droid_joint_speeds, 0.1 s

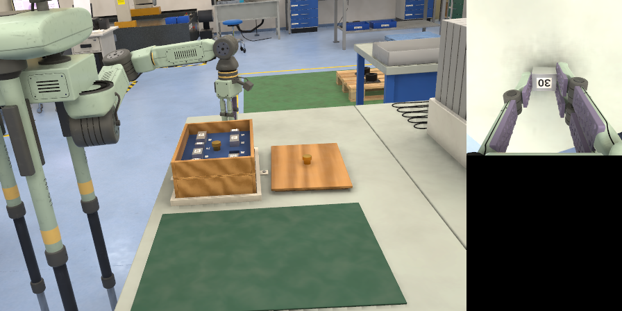R joints -97 103 80 108 74 96 15, 574 302 881, -1 0 -100, -47 -88 0, 29. Torso joints 577. Base. Camera 654 -1160 1357, -5 92 -38, 100 3 -8

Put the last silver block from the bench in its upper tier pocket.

[0.06, 0.24, -0.27, -0.20, -0.30, 0.24, -0.03, 0.83, 0.000, 0.000, 0.000, 0.00]
